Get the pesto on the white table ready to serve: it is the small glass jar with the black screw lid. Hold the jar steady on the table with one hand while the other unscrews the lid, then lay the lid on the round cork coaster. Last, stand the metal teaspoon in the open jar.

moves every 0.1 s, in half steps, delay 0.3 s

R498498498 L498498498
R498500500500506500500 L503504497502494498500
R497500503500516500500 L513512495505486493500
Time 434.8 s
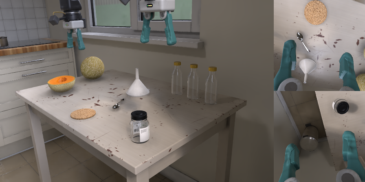C518 R513516403500600500432500573072e459425359 L442527482500600500432500573072e400431432

R493504508500534500500 L530524487509472486500
R488506513500554500500 L547538481511454477500
R484510518500572500500 L563548472513438464500
R482512522500584500500 L574552463510428455500
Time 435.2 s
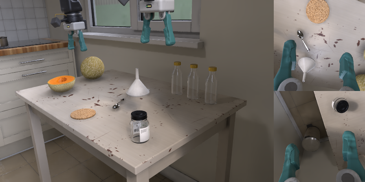C518 R512516404500600500441500581072e459425360 L446530481505600503424501565072e401431431

R481514525500592500500 L576546453503426448500
R481512525500594498500 L574536445496428444500
R481512525502594498500 L568528436487430439500
R481512525502594500500 L561518431478432437500
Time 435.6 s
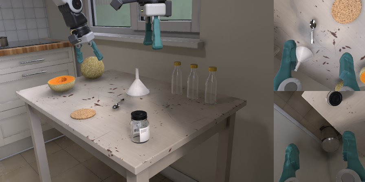C518 R509519409500600500496500600072e456427366 L460541474529594517406524524072e406434429

R481512525500594500500 L553506427469438435500
R481514525500594500500 L549492424465444434500e432576601
R481514527500596500500 L545480418456448430500e436594590
R483512524502594500500 L536474414450454431500e439610577
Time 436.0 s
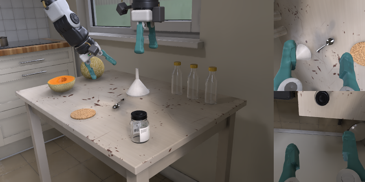C518 R506521414500600500553500585072e454429370 L472546462552582525420557480072e403437436

R482512522502588500500 L528466412442458431500e433628568
R484512518500580500500 L518460414438464432500
R487508515500560500500 L510454416434470435500
R492504510500540500500 L502450418430474436500
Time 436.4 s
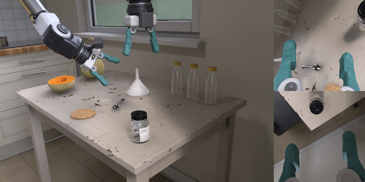C518 R502525420500600500597500525072e449433377 L481542442579557525473568432072e388461457

R495502503500522500500 L496450425433480439500
L489452433439484446500
L489460449452490459500
L493472467467494472500
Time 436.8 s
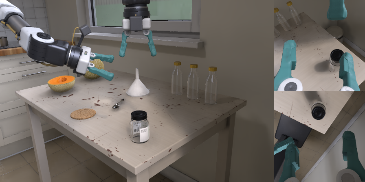C518 R500527423500600500600500492072e447435380 L481533426593529521512530405072e376490460

L496484480482498484500
L498492492
R500498498
hold
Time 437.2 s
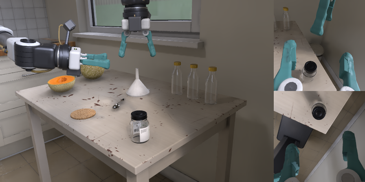C518 R500527423500600500600500492072e447435380 L480527418597515521521501402072e371503457

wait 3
R499496496 L497498497
hold
hold
R497498497
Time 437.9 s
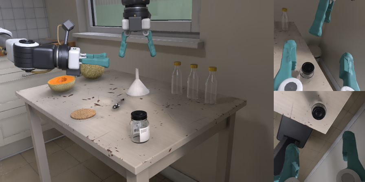C518 R500526423500600500600500492072e447435379 L480527418597514520520500402072e370503457

L500498498
R500500498
R500506498e498512502 L500506498e505502503
R500520498e498524502 L500520498e505516503
R498534498e500536500 L500532498e502534502
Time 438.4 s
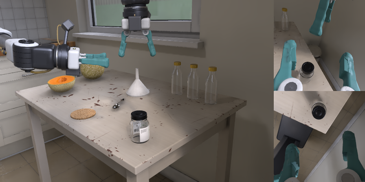C518 R500526422500600500600500492072e447435379 L479527418597514520520500402072e370503457

R498544498e502544502 L500544498e500544500
R500552498e503548503 L500554498e500548498
R500548498e503546503 L499548496e500546498
R500538498e500542500 L499538496e500540500
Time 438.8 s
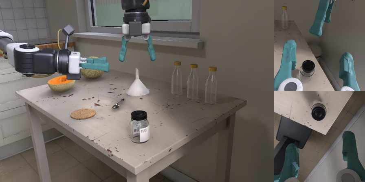C518 R500531422500600500600500492072e447439380 L480531418597514520520500402072e371507457

R500536498e500540500 L498536498e500540502
R500538498e500542500 L498538498e500540500
R500540498e500544500 L500540498e500542500
R500540498e500544500 L500540498e500542500
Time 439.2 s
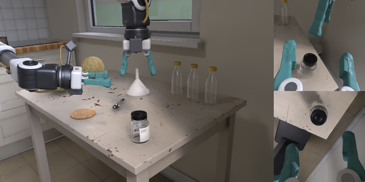C518 R500542422500600500600500492072e447450380 L480542418597514520520500402072e371518457

R498540498e500542500 L500540498e500542500
R498540498e500542500 L498540498e500540500
R500538498e500542500 L500540498e500540500
R500536498e500542500 L500538498e500540500
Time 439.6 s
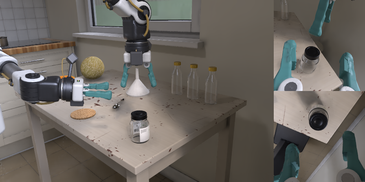C518 R500551422500600500600500492072e447459380 L480551418597514520520500402072e371527456

R500532498e500540498 L500532498e500538502
R500524498e497534497 L498522498e501530504
hold
L500500498
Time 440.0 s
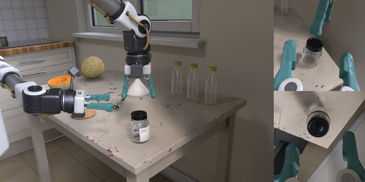C518 R500558422500600500600500492072e447466380 L480559418597514520520500402072e371534456

hold
hold
hold
R498504498500512500494 L506510501
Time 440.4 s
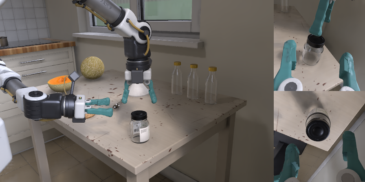C518 R500561422500600500600500492072e447470379 L479562418597514520520500402072e371538457

R498508498500528498500 L515524503
R498516500500550498500 L530546508
R496522501502564500500 L541560511
R498524500502558500500 L550564512
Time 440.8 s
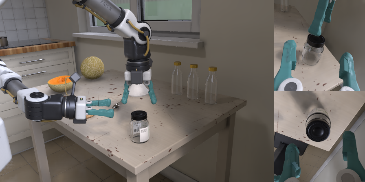C518 R500562422500600500598500483072e446470380 L481564418597514520520500402072e372539456

R498522500500540500500 L554556511
R498522498500520500500 L556542510
R500522498 L553528509e548502485
R499522496 L545516508498500500500e550486493
